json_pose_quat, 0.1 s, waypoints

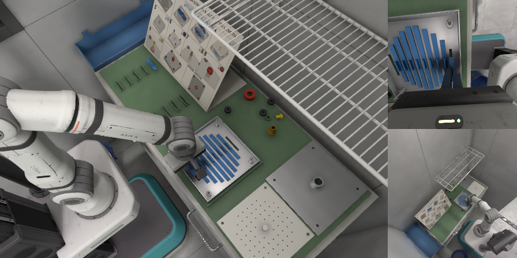R 366 -152 53, 0 1 -100, -100 -1 0, 3. Base. Camera 262 -434 868, 21 41 -89, 80 -60 -9
{"arm": {"position": [0.366, -0.152, 0.053], "rotation": [0.002, -0.709, 0.705, 0.002], "gripper": 0.003}, "base": [0.000, 0.000, 0.000]}

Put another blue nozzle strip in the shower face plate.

{"arm": {"position": [0.366, -0.156, 0.052], "rotation": [0.003, -0.707, 0.707, 0.002], "gripper": 0.000}, "base": [0.000, 0.000, -0.001]}
